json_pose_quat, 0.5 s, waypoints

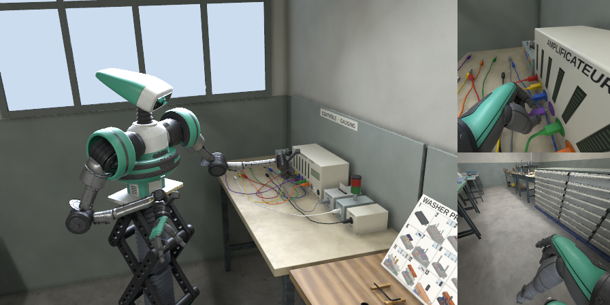R 276 -197 91, 60 0 -80, -1 -100 -1, 72, tips 15 -12 123, 15 106 124, 6 43 74, -10 40 66, -22 39 60. L 352 749 57, 39 43 -82, 74 -67 0, 2, tips 16 -35 124, 16 -57 125, 7 -46 63, -10 -43 56, -22 -42 51. Base. Camera 1146 -1101 850, -53 79 -30, 84 54 -5
{"right": {"position": [0.276, -0.197, 0.091], "rotation": [0.003, -0.949, 0.006, -0.314], "gripper": 0.072, "thumb": [0.015, -0.012, 0.123], "index": [0.015, 0.106, 0.124], "middle": [0.006, 0.043, 0.074], "ring": [-0.010, 0.040, 0.066], "little": [-0.022, 0.039, 0.060]}, "left": {"position": [0.352, 0.749, 0.057], "rotation": [0.122, -0.872, -0.385, -0.275], "gripper": 0.002, "thumb": [0.016, -0.035, 0.124], "index": [0.016, -0.057, 0.125], "middle": [0.007, -0.046, 0.063], "ring": [-0.010, -0.043, 0.056], "little": [-0.022, -0.042, 0.051]}, "base": [0.000, 0.000, 0.000]}

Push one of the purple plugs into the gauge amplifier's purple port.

{"right": {"position": [0.277, -0.196, 0.091], "gripper": 0.071, "index": [0.016, 0.106, 0.124], "little": [-0.021, 0.039, 0.060]}, "left": {"position": [0.356, 0.753, 0.056], "rotation": [0.122, -0.872, -0.385, -0.276], "gripper": 0.000, "thumb": [0.019, -0.059, 0.114], "index": [0.021, -0.033, 0.114], "middle": [0.007, -0.045, 0.063], "little": [-0.021, -0.042, 0.051]}}
